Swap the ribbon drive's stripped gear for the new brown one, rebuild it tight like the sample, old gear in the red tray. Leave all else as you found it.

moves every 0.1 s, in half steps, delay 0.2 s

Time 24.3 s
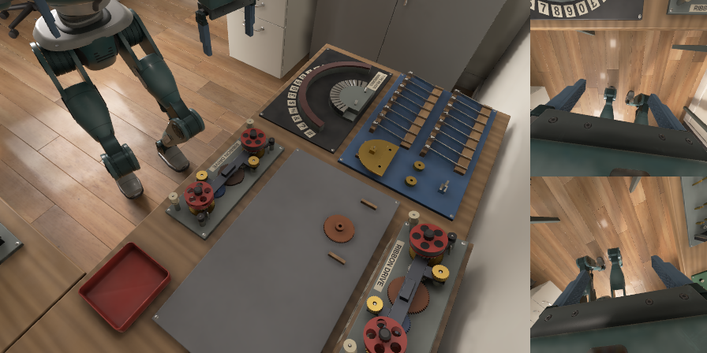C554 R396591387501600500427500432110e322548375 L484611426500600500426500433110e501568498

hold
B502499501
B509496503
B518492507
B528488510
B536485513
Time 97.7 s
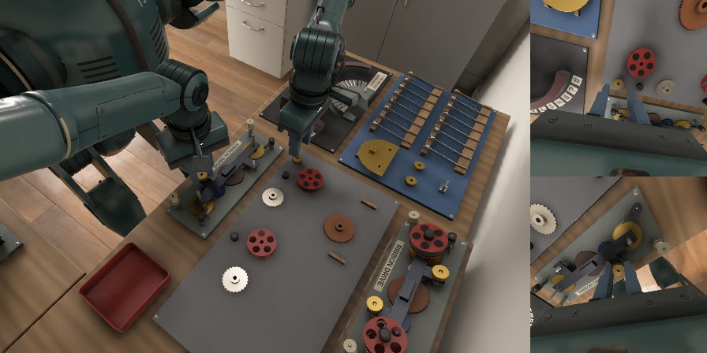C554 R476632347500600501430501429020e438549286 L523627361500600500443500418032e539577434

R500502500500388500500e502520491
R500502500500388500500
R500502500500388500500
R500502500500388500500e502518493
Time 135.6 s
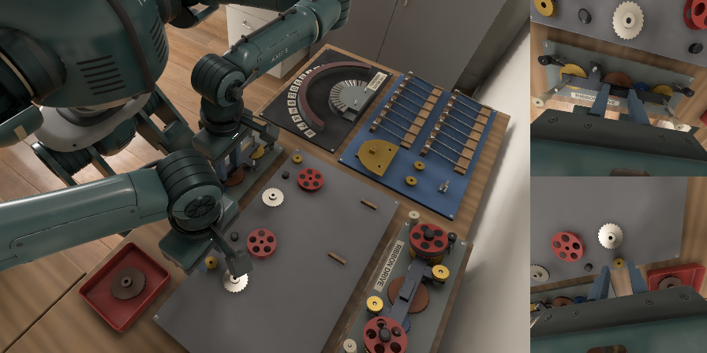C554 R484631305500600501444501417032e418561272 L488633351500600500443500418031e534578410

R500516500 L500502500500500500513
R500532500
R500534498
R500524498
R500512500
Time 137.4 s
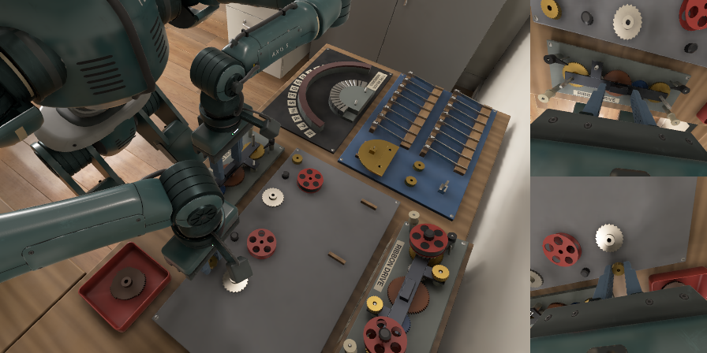C554 R484635305500600501444501417020e418563271 L488629351500600500443500418044e534577410

R484470586500500500500e527470518 L582498525
R482478593e534474521 L589510528
R482480593e540472527 L589510528
R482480595 L587512526
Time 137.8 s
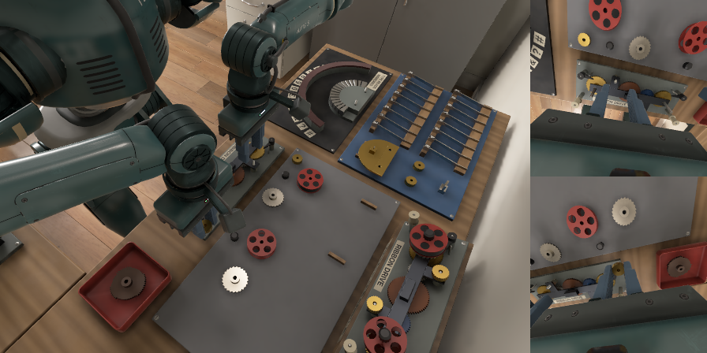C554 R481625319500600501444501417020e421556274 L501623355499600500443500418032e537575421

R483484591 L580518524
R486506576 L554526518
R490532558 L527532510501500498500
R494542532 L509524502
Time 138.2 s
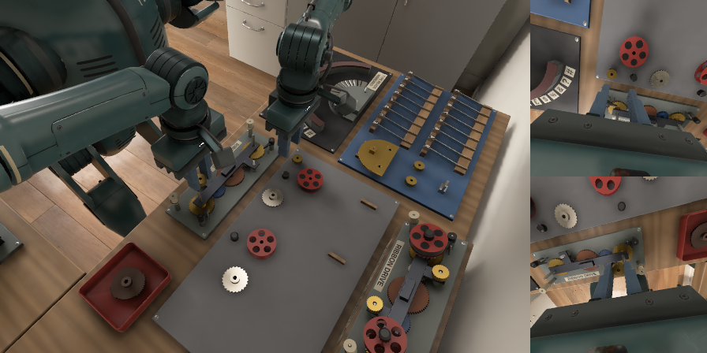C554 R477621339500600501444501417020e431550281 L519626361499600500443500418032e539577433

R498536511
R500520500
hold
hold
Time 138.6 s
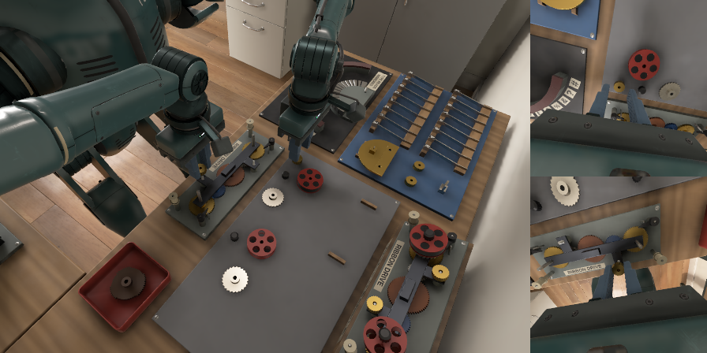C554 R476628347499600502444501417020e438552284 L523630362500600501443501418032e540580434

hold
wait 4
R500504500
R500506500
R498508500
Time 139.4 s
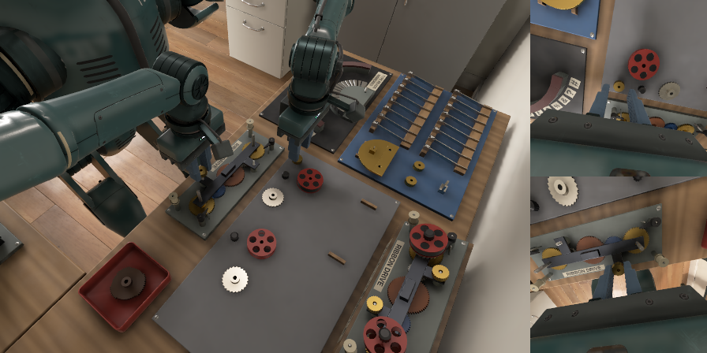C554 R476629347500600502444501417020e438553284 L523630362500600501443501418032e539580434

R498510500
R500510500e503496503
R500508500e503496503
R500508500
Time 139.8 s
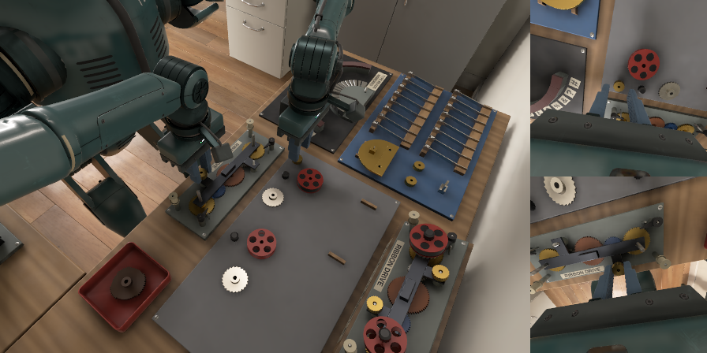C554 R476631347500600502444501417020e439553284 L523630362500600501443501418032e540579434

hold
R500500500
hold
hold
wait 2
